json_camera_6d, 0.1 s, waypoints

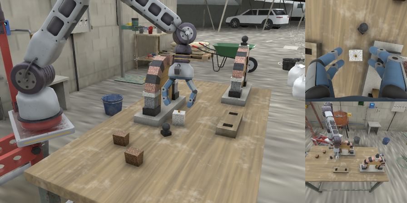R 98 4 918, -6 99 16, -96 -10 26, 65, tips 18 -41 146, 18 41 146, -18 41 146, -18 -41 147. Base. Camera 423, 0 -94 -35
{"arm": {"position": [0.098, 0.004, 0.918], "rotation": [-0.271, 0.135, -0.953, -0.960, -0.102, 0.259], "gripper": 0.065, "thumb": [0.018, -0.041, 0.146], "index": [0.018, 0.041, 0.146], "middle": [-0.018, 0.041, 0.146], "ring": [-0.018, -0.041, 0.147]}, "base": [0.000, 0.000, 0.000]}

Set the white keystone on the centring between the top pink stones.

{"arm": {"position": [0.098, 0.024, 0.920], "rotation": [-0.272, 0.130, -0.954, -0.960, -0.103, 0.260], "gripper": 0.066, "thumb": [0.018, -0.041, 0.147], "index": [0.018, 0.040, 0.146], "middle": [-0.018, 0.041, 0.146], "ring": [-0.018, -0.042, 0.146]}, "base": [0.000, 0.000, 0.000]}
